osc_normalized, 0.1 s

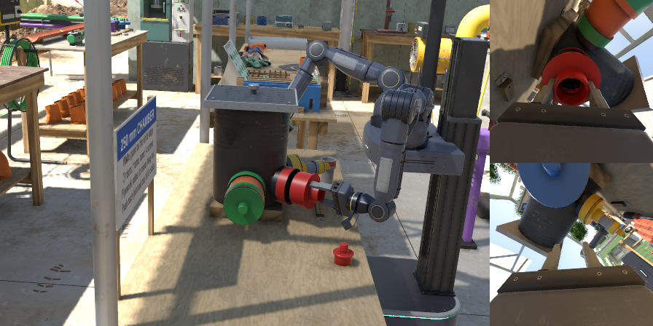R 506 -45 866, 0 100 0, -77 0 -64, 43. L 383 420 776, 86 -50 0, 25 43 86, 60. Base. Camera 528 2190 1420, 5 -95 -30, -100 -6 4

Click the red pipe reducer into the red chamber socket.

[0.000, 0.000, 0.000, 0.000, 0.000, 0.000, 0.23, 0.022, -0.016, -0.001, 0.001, -0.005, 0.000, 0.09, 0.000, 0.000, 0.000]
